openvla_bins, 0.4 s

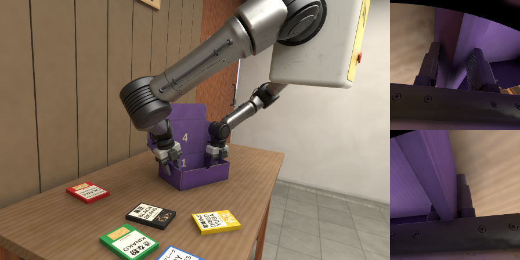R 95 170 1136, -7 97 21, 80 -7 60, 9. L -91 154 990, 19 90 39, 78 -38 50, 39. Base. Camera 424, 8 -98 -21

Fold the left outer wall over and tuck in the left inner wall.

128 128 128 128 128 128 0 120 138 125 94 115 172 101 128 128 128
